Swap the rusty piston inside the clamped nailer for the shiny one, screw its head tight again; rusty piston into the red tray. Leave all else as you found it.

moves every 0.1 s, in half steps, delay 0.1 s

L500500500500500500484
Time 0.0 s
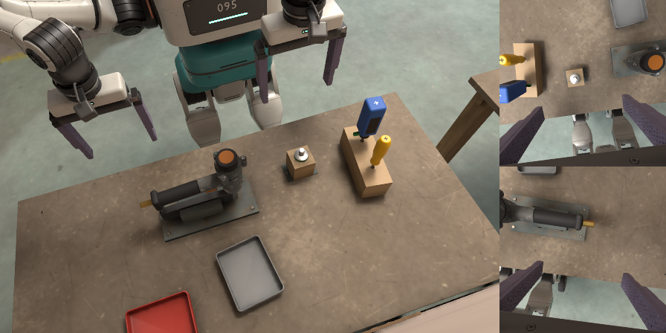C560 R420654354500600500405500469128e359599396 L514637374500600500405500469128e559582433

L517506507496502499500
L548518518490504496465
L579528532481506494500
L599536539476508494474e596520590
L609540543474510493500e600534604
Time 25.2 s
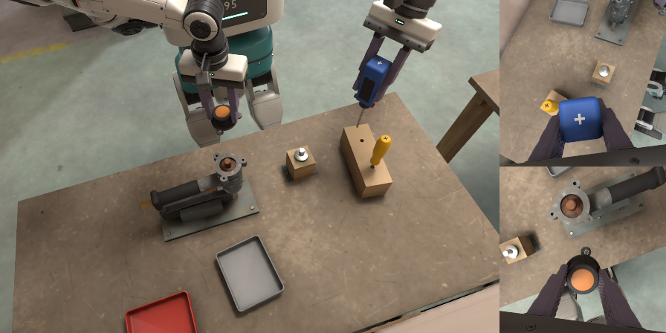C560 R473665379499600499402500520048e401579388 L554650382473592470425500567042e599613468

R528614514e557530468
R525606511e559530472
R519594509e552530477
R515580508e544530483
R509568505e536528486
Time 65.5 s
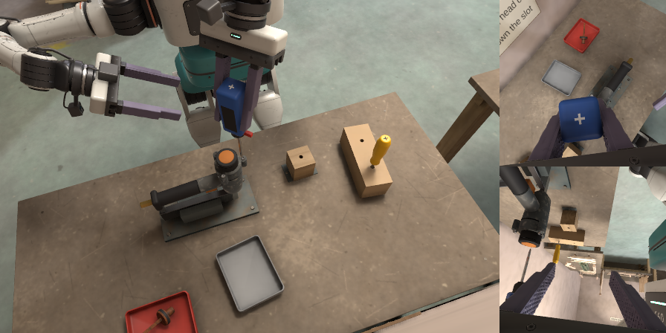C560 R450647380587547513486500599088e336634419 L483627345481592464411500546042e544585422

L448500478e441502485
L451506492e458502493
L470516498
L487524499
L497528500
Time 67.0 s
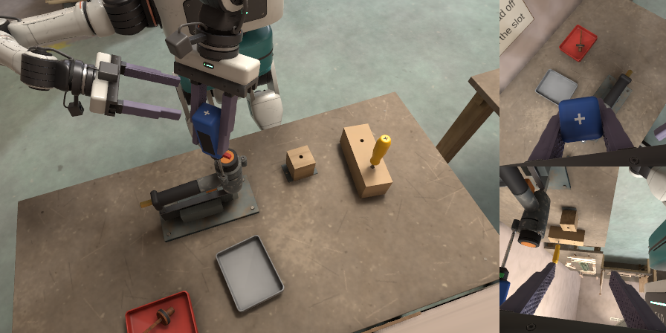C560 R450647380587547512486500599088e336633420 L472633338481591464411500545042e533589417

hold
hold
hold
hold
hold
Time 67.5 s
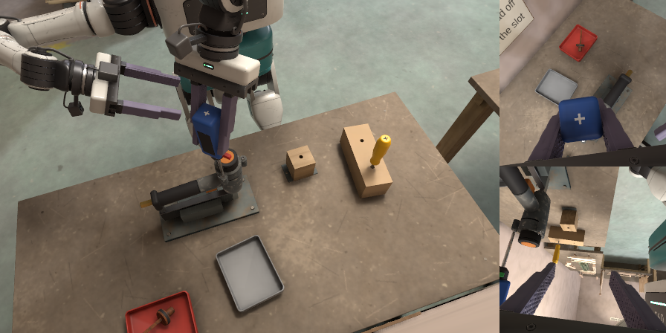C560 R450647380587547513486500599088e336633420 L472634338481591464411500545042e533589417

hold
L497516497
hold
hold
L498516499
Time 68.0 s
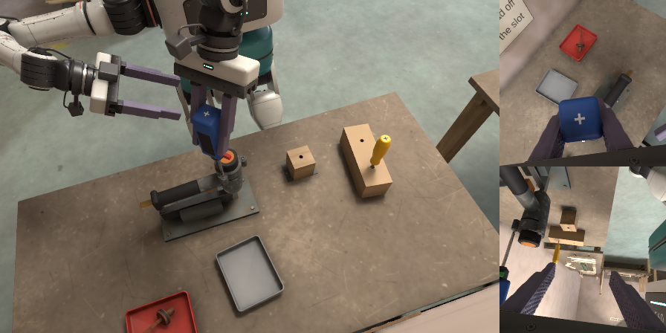C560 R450647380587547513486500599088e336633420 L472634338482591464411500545042e533589417

hold
hold
hold
L497516497
L497518497
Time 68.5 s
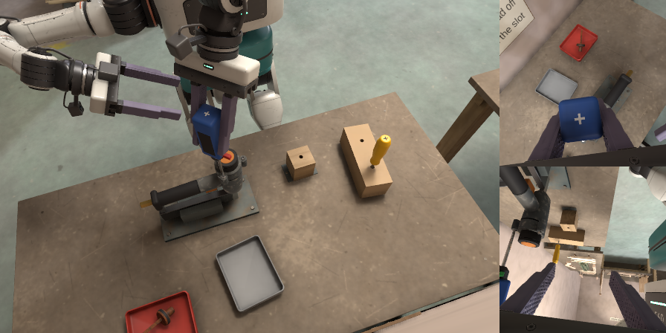C560 R450647380587547513486500599088e336633420 L472634338482591464410500545042e533589417

hold
hold
hold
hold
hold
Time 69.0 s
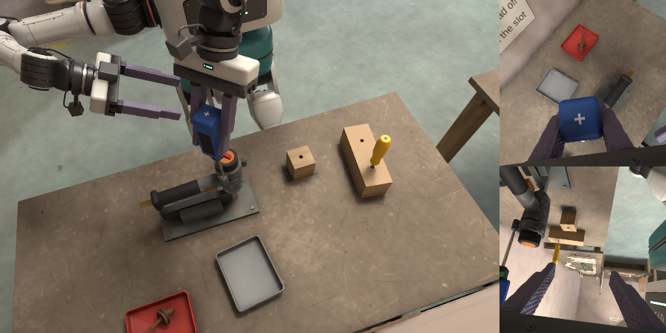C560 R450647380587547513486500599088e336633420 L472634338482591464410500543042e533589417

hold
hold
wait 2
L498508499500500500500
L500498500500498500500
L500484500500498500500
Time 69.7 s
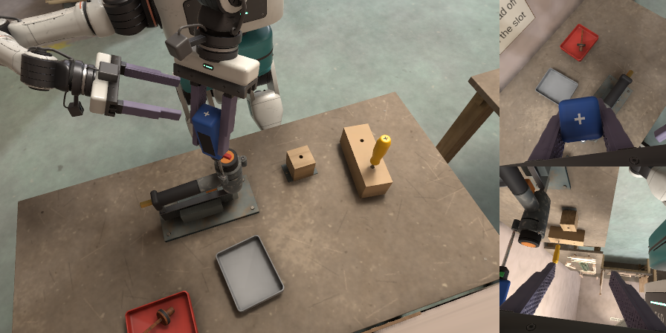C560 R450647380587547513486500599088e336633420 L472634338482591464410500544042e533589417

L499470502
L491464508500502500500
L481470513498506499500
L465482522e482484511
L456494538e485482514
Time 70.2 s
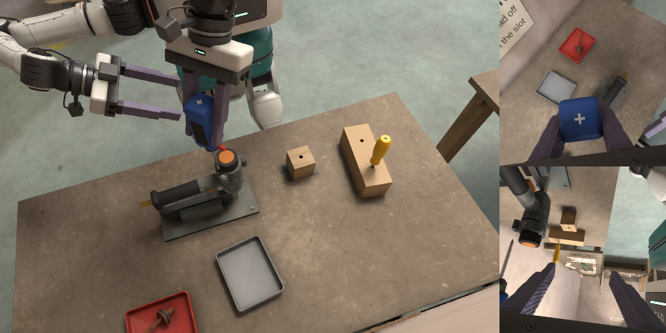C560 R450647380587547513486500599088e336633420 L469627340482591464411500545042e530587418

L476498551e515478519
L505500558502500501500e544476523
L520506547e547484520
L515518529e533496511
L506524511e519502503
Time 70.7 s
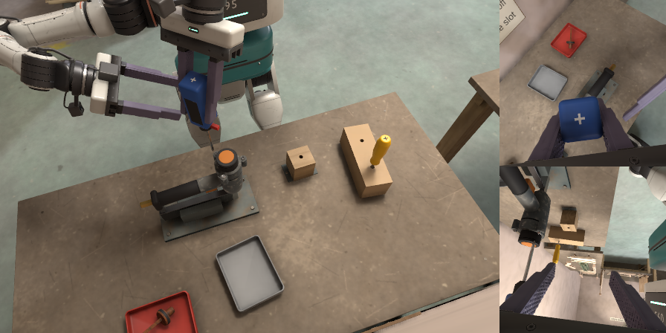C560 R450647380587547513486500599088e336633420 L467629352481591464411500545042e535582423

L502528504
L500526500
L500522497
L497520497
hold
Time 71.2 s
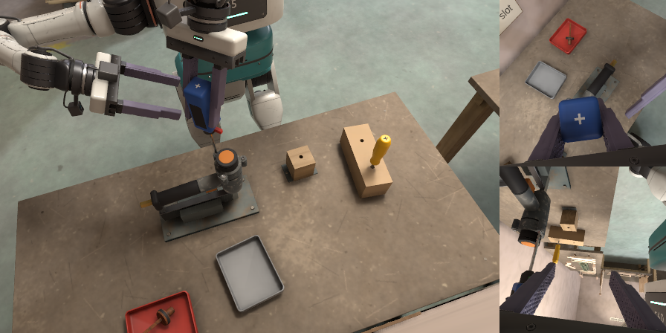C560 R450646380587547512486500599088e336633420 L467633353482591464411500545042e538583423

hold
hold
hold
hold
hold
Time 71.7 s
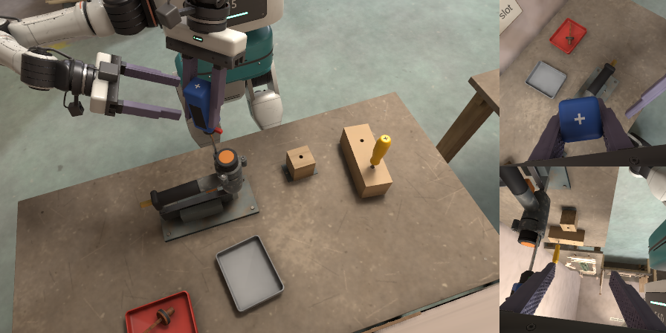C560 R450647380587547513486500599088e336634420 L467633353482591464411500545042e538583423

hold
hold
hold
hold
L498518496
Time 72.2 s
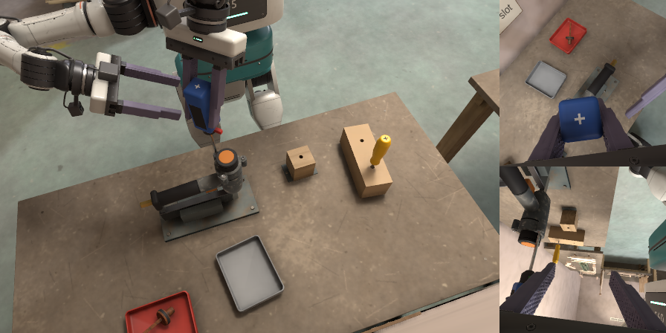C560 R450647380587547512486500599088e336634420 L467633353482591464411500545042e538583423

hold
hold
L498518499
hold
hold
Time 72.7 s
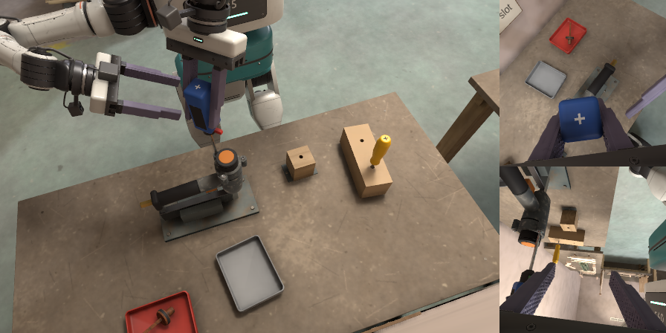C560 R450647380587547512486500599088e336634420 L467634353482591464411500545042e538583423

L498516496
hold
hold
hold
hold
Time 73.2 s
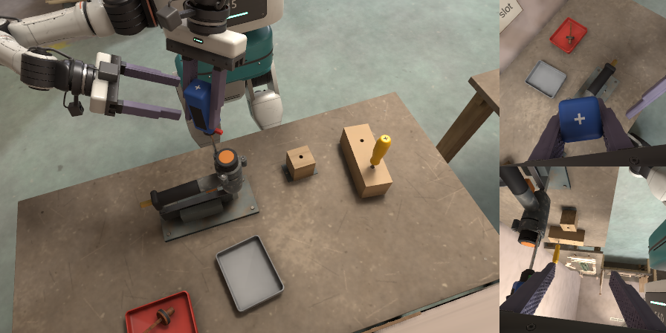C560 R450647380587547513486500599088e336634420 L467634353482592464410500544042e538583423

hold
hold
hold
hold
hold
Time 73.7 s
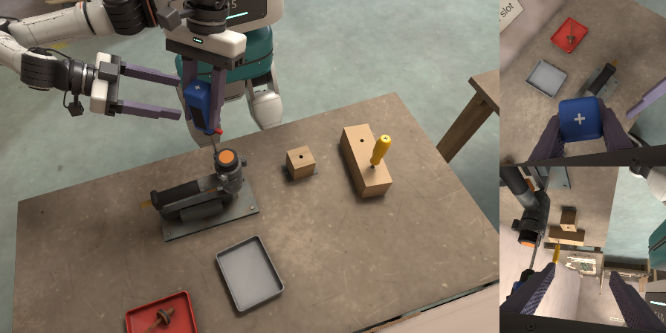C560 R450647380587547513486500599088e336634420 L467634353483592464410500544042e538583423

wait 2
L500508500500502500500
L502498501500498500500
L502484501
L502468501
L503446503500502500500
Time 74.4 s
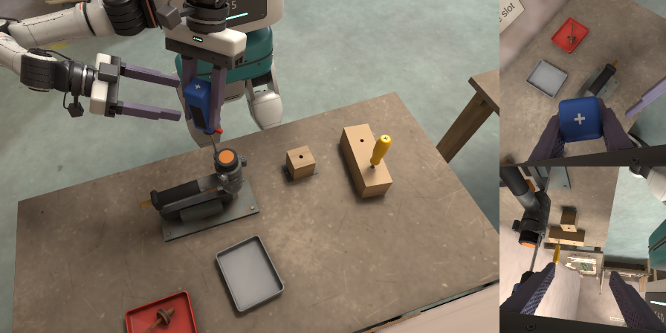C560 R450647380587547513486499599088e336634420 L467632353483592464410500543042e538583423

L510440506e494482516
L534454516500496500500e519478524
L561474527500488500500e549482532
L590500537500482500500e578486542
L609518546500478500500e595492552
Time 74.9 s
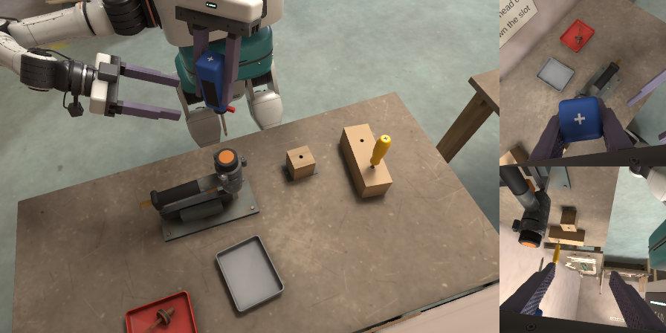C560 R450647380587547513486500599088e336633420 L477622357484591462408500538042e542578428

L616528549500476500500e597500559
L616532549501474498500e590508561
L615536548503474500500e582514561
L614540549503474500500e579520564
L612544548501476498500e574528565
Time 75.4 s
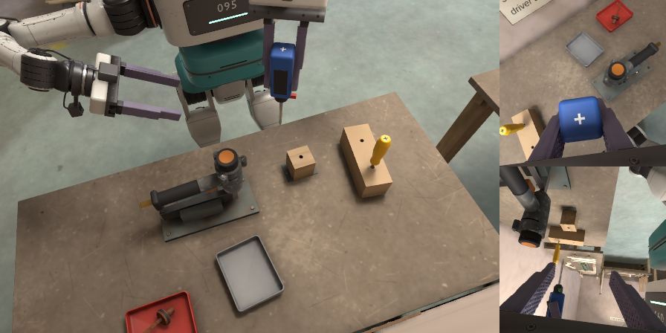C560 R450647380587547513486500599088e336634420 L509630371493591459401499516042e568579445

L611548547501476498500e568534565
L609552546501476498500e565540565
L606554546501476498500e561546564
L598550543501478498500e552550562
L588544540503480500500e543550557
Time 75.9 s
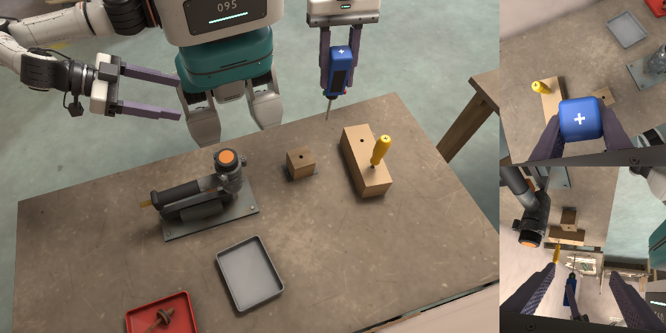C560 R450647380587547513486500599088e336633420 L539645384503591459400500493042e587590463

L567532530503486500500e530540542
L544522520501490498500e517526529
L520510510
hold
hold
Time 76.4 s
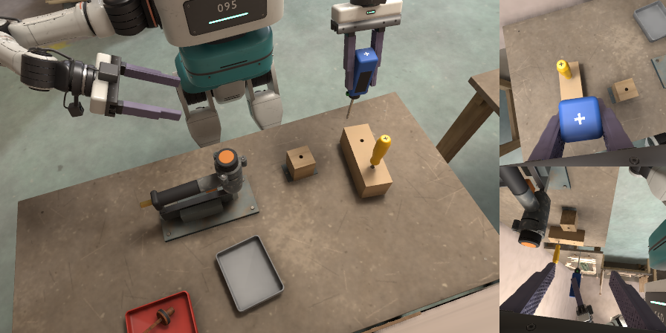C560 R450647380587547513486500599088e336634420 L552652390507592460401500483042e595600474

hold
L520490486
L541488472
L549510466
L545538467
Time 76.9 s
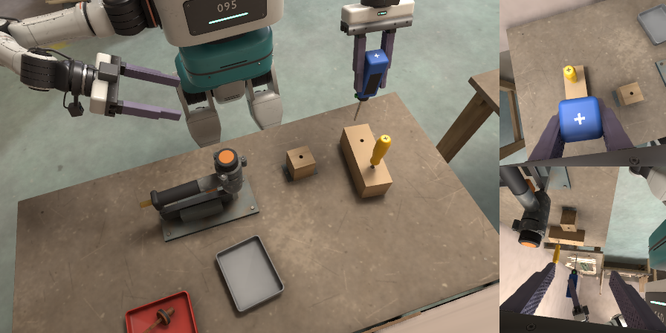C560 R450647380587547513486500599088e336634420 L558651386507592461401500483042e595601473

L531554477497500500500
L515558489e509520502
L504548498
L500536500
L499538502
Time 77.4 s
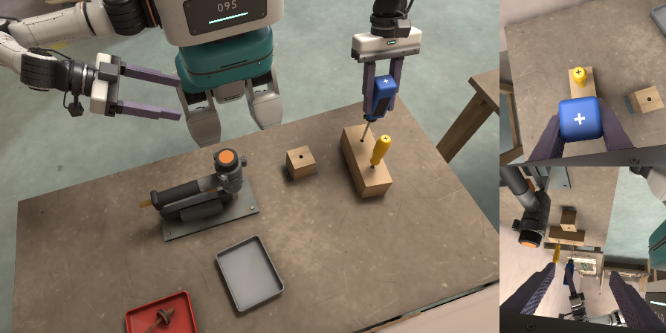C560 R450647380587547513486500599088e336633420 L564665381507591460401500483042e598606473

L499546502
L500552500
L500554500
L500544500
L500528500e500502497
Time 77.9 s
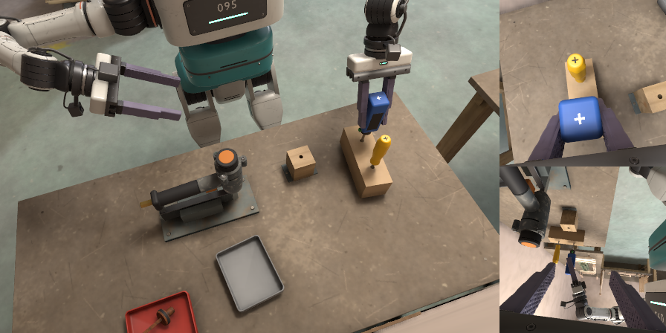C560 R450647380587547513486500599088e336633420 L563679381507591460401500483042e599611472

L500512500
hold
L499498502
hold
L500500500500500500533
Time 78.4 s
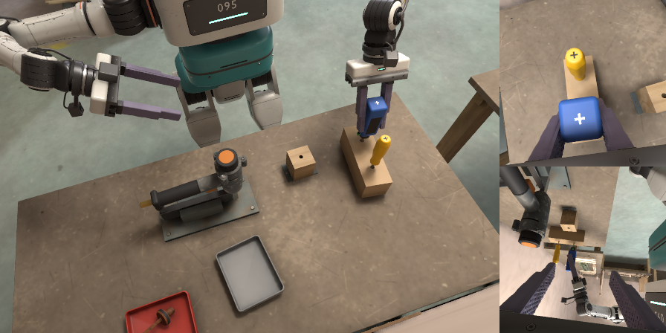C560 R450647380587547513486500599088e336633420 L563682381507591460401500483042e599612472

hold
hold
hold
hold
hold
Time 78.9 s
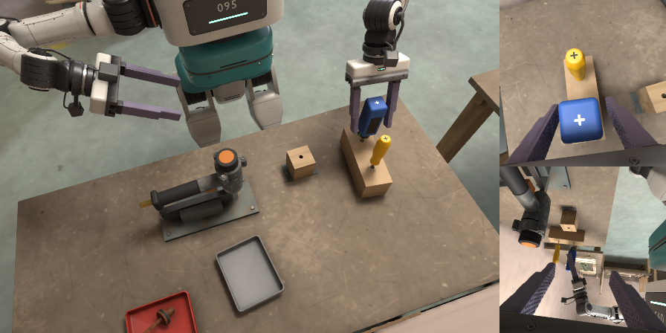C560 R450647380587547513486500599088e336633420 L564682381507591460401500483075e599612472

hold
hold
L497466516
L495430530
L493408542
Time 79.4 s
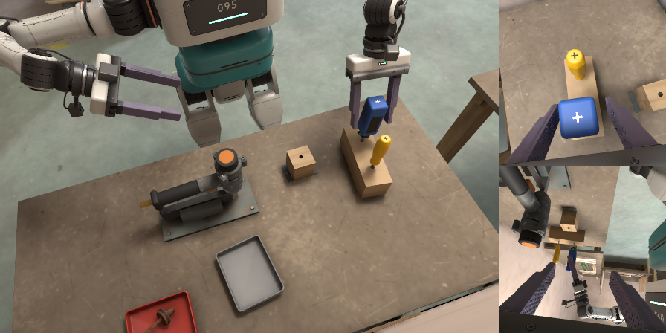C560 R450647380587547513486500599088e336633420 L563676383507591459401500483075e599612473

L493402547
L491410556e495486539
L488428564
L490450560
L493470547
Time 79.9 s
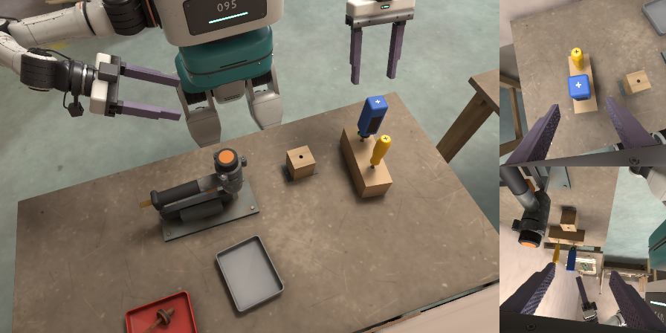C560 R450647380587547513486500599088e336633420 L561655397507591459401500483075e599610484

L499488526
L501496508
hold
hold
L500502500
hold
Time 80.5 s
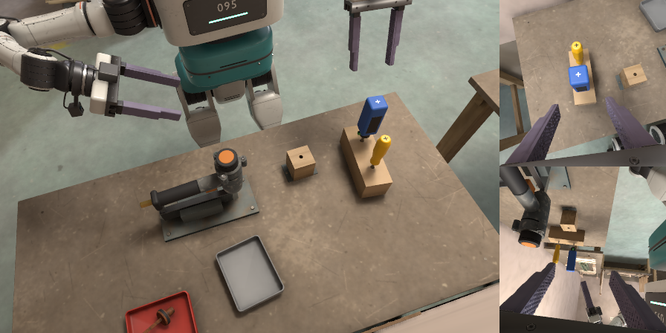C560 R450647380587547513486500599088e336633420 L560650403507591459401500483075e599611487

hold
hold
hold
hold
hold
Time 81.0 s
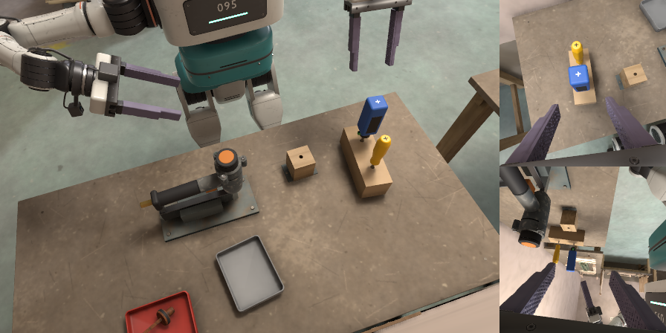C560 R450647380587547513486500599088e336633420 L560651403507591460401500483075e599611487

hold
hold
hold
hold
hold
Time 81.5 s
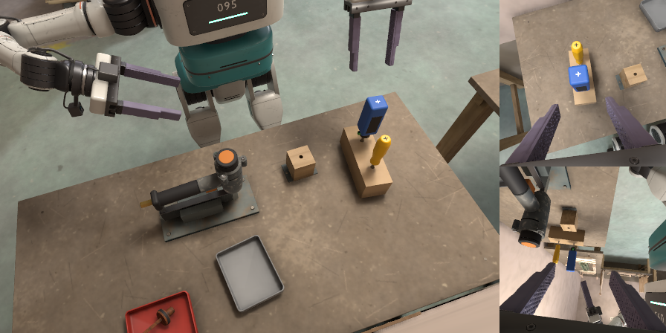C560 R450647380587547513486500599088e336633420 L560651403507591460401500483075e599611487

done
